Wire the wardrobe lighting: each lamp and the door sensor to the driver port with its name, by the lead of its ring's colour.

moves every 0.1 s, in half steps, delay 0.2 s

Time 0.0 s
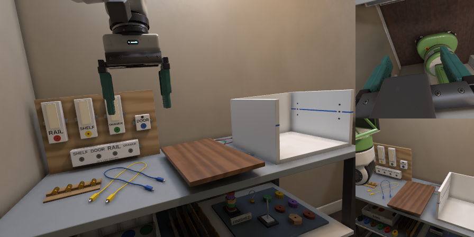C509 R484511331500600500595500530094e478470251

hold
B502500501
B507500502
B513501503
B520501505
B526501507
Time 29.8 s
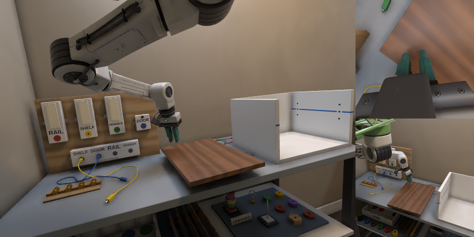C509 R494558442511596525592499461020e436477364

R617504550495522503500e559516621
R616504554496520501500e569516615
R613504559498520501500e579514610
R607504564498518501500e583512601
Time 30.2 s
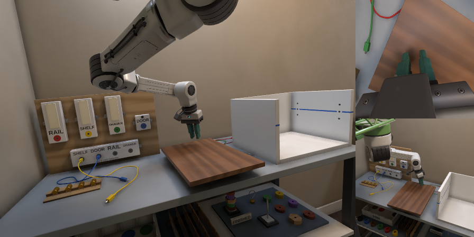C509 R522559454513597518584499445020e450482396

R599510563498514501500e586512589
R582516557499510502500e581512571
R566518548e567512551
R545520533500502500500
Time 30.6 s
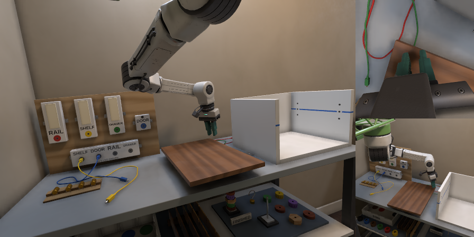C509 R543561467513598515577499436020e467485415

R527522522
R511516511
R505510503
R500506500
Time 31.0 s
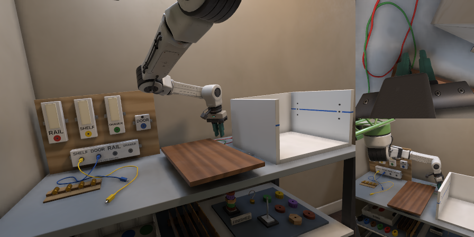C509 R550565472513598515577499436020e475487420

hold
hold
hold
R502506501500502500500
R502516501500504500500
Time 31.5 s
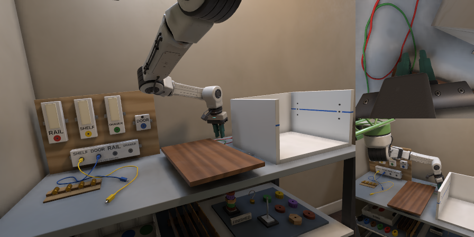C509 R550566472513598515577499436020e476488419

R502530501502506501500
R501538502502506501500
R501540502500504500500
R501536502500504500500
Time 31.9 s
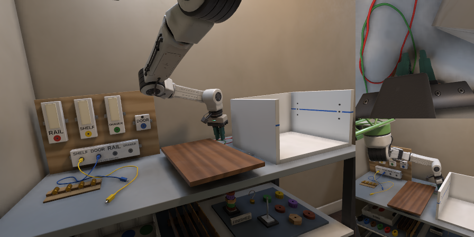C509 R550571472513598515575500433020e476490419

R500528500
R500522500e506504502
R500514500
R500508500
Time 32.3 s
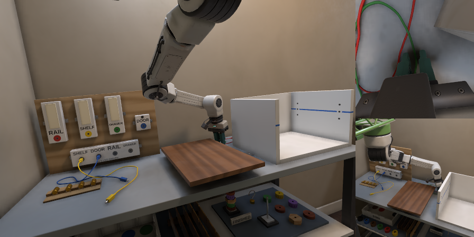C509 R551578473514598515573500432020e479494418

hold
hold
R500500500500500500480
hold
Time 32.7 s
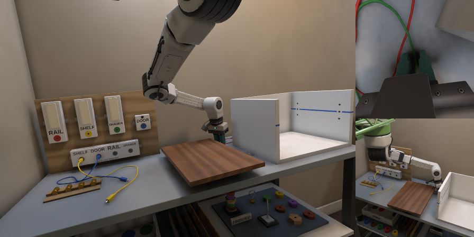C509 R551580473514598515573500432020e479494419

hold
hold
hold
hold
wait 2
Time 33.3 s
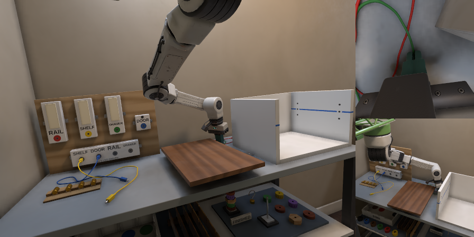C509 R551580473514598515573500432003e479494419

R500498500
R500492500
R500482500
R500470500
R500458500
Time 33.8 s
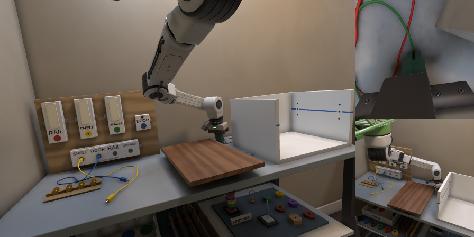C509 R551579473514598515573500432003e479494419

R500442500
R501430498
R497424495500498500500e480458507
R491422494500494500500e476456504
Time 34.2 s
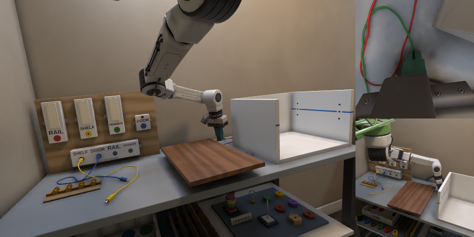C509 R551567473514598515573500432003e476488420

R484422490500490500500e470460496
R478424482500484500500e465462491
R467424475500478500500e457460482
R460424471501474498500e455464476
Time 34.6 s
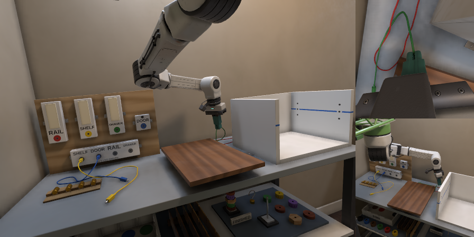C509 R548551470513598516578500437003e470480419

R457428468501474498500e454464471
R458434464500472500500e454468469
R455444457500472500500e457472466
R454462446500472500500e457480460
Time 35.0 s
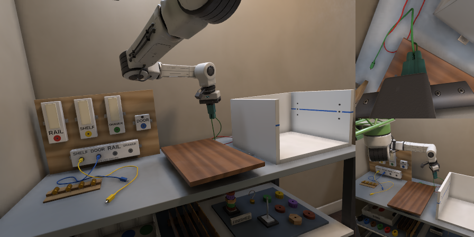C509 R539535464510597520589500454003e460472413

R452482438500472500500e455490451
R452500429500472500500
R453516421500472500500
R454526417498472499500
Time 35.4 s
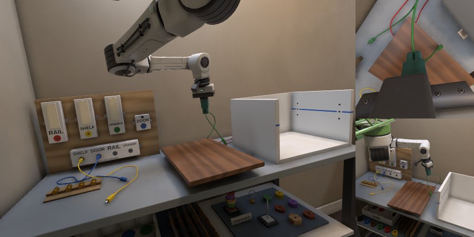C509 R529531451506597522596500473003e451470403

R454530415498474501500
R456532418498476501500e464516426
R460540423500480500500e470518424
R463550430500484500500
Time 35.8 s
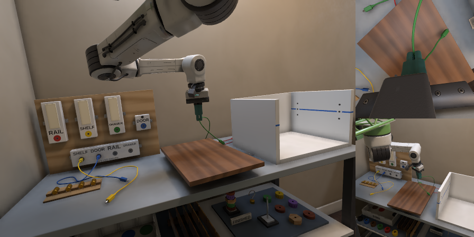C509 R519537434502597522600500492003e442475387

R469558438500488500500
R474564443500490500500
R478568449
R481568454498496499500e495520447
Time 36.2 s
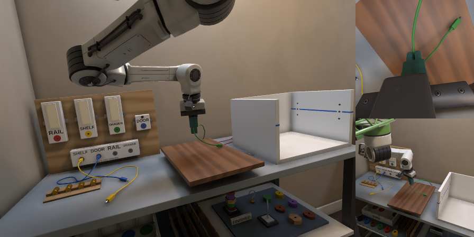C509 R512549420500597523600500502003e438481371

R482562458498496501500
R484552465
R488538474500498500500
R492526481
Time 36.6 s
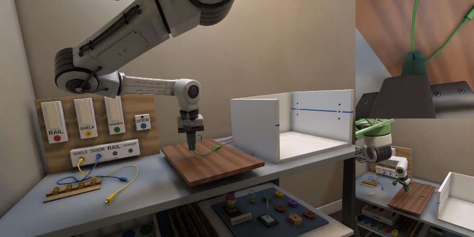C509 R509561412499598522600500504003e438484363

R497516489
R500508494500500500517
hold
hold
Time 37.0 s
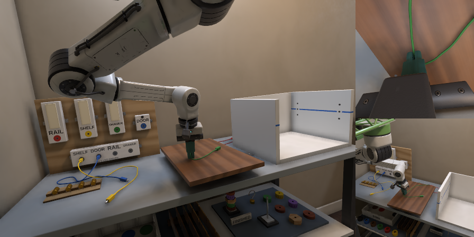C509 R508566409499597522600500505003e438486357

hold
hold
hold
hold
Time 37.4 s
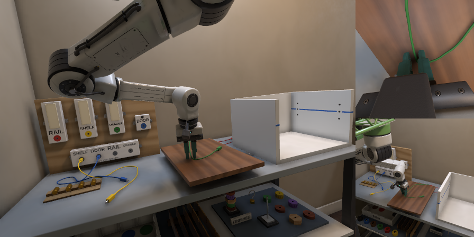C509 R507566409499597522600500505020e438486357

hold
R500492500500500500506
R501484504
R504470516
R513458530
R521454555
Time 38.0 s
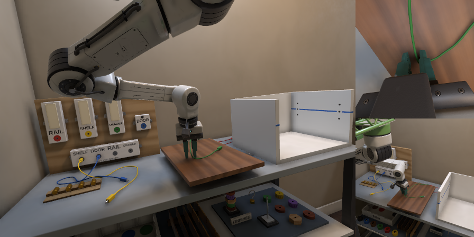C509 R507565409499597522600500505020e438485357

R530460580502504501500e516498587
R537476603504510501500
R542488615506516502500
R545500619508524502500
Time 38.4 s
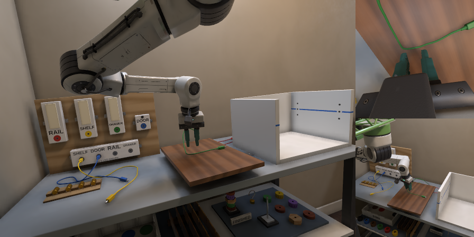C509 R511556420499597523600500504026e439484369

R546506622512532503500
R546510622514540502500e541490581
R549510621516546500500e540484575
R551512619519548499500
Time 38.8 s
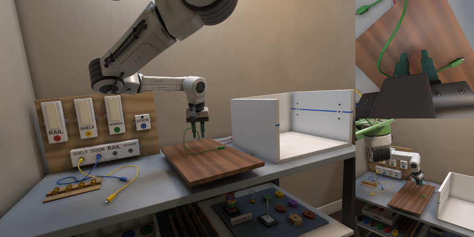C509 R521555445502596527599502487026e447485390

R558512619519550499500
R565514612519552497500
R573516606520552495500e557504559
R582516598519552492500
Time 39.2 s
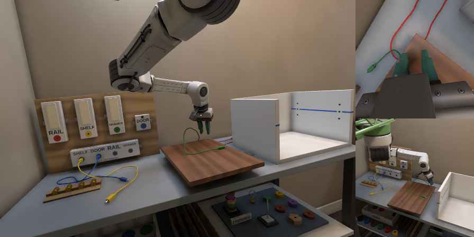C509 R534558473515592536587505451026e460484408

R590516588517550492500
R598520574515546491500
R602522562515540491500e584534541
R597518548512534493500e582530534
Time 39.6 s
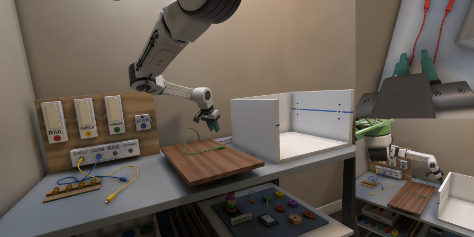C509 R549561491531587538568508427026e471486417

R586516535510526494500e576528526
R567514522505516495500
R546510514503508497500
R527506509502504499500
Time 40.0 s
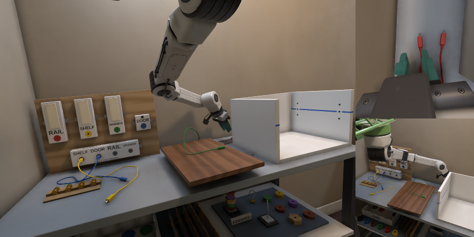C509 R570565501544582535548511413026e488492424

R515502506502502501500
R506502502
hold
hold
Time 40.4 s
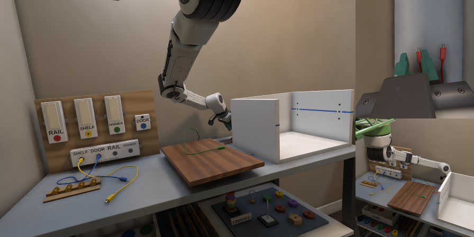C509 R577567504547581534544512411026e495494426

hold
R499502496502502501494
R498508491502506501500
R498524491502508501500
R497536495502508501500
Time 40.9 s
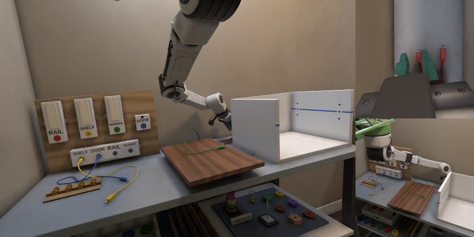C509 R577567503547581534544512411026e495494426

R499540502
R501538504
R501528504
R499516502500500500480
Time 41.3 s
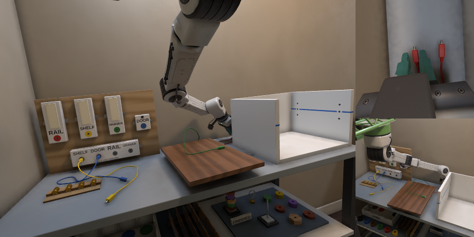C509 R576574502548581533539513409020e497499424

R502506501
hold
hold
R500502500
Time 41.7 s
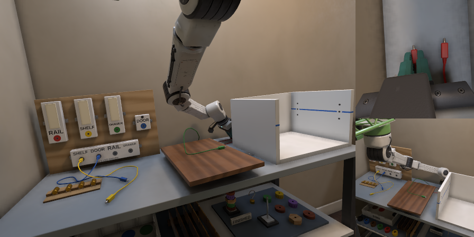C509 R576578503548581533539514409011e499502423

R493498496
R484490492e476492498
R465476483e451484491
R447462474500498500500e428478483
R424450465498494499500e406470471
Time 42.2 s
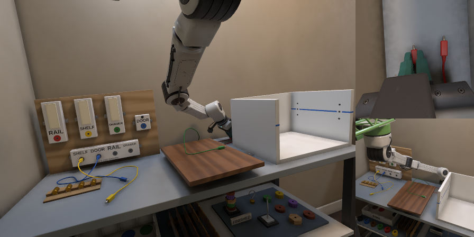C509 R574576502548581533539514409011e494500422

R408442457498490499500e394462462
R397438452498482501500
R392442449495474503500
R386450445493466504500
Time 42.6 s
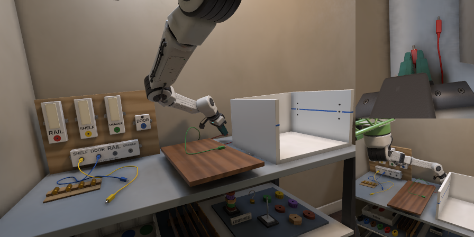C509 R557566494546581536545514412011e473493415

R382458444491462504500e412456435
R381470442491458504500
R379480441491456504500
R376490438491454502500e439486411
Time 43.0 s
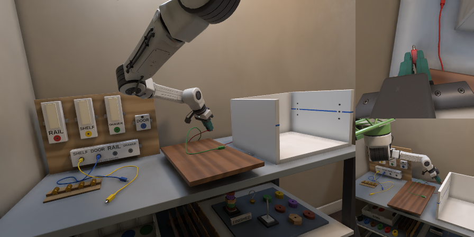C509 R537557484536583541562511422011e458486404

R376498438491452502500e445490405
R376502436494450500500e454498399
R378502437494450498500e462504393
R376504436497452495500e470504388
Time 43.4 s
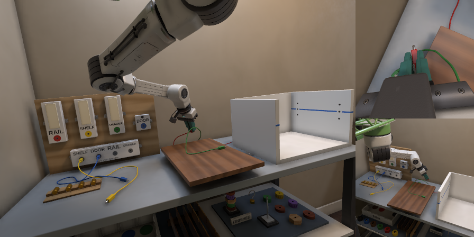C509 R508554470518587546586508450011e442483380

R378504439499452496500e476504386
R378504439503454497500e485504384
R378504439505454495500e493504386
R378504437507458496500
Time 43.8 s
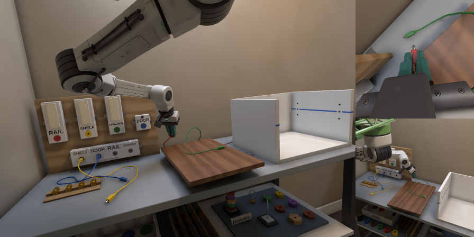C509 R482555457504587549598505483011e437484356

R378502437507460496500
R378502439507464498500
R378504439506468500500e512488416
R382506444506476500500
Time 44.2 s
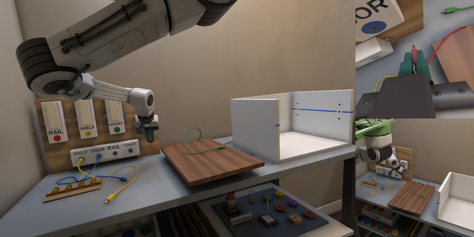C509 R460556445493585553599502510011e438484338

R389510452504484499500
R402516470504492501500
R421520487502496501500
R447524505
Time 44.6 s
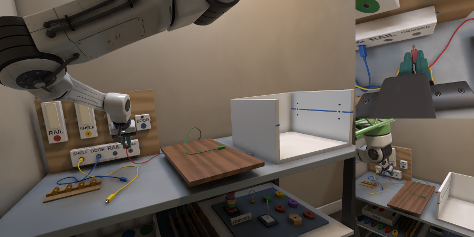C509 R432558432483582554596500529011e440481322

R469522515
R486516515
R496508509
R499504504
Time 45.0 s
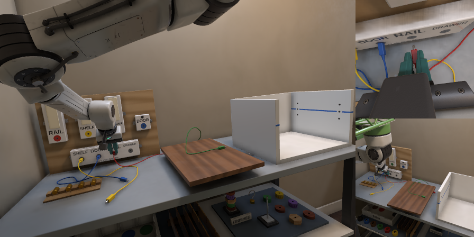C509 R422562433483582555595500530011e439482325

hold
hold
hold
hold
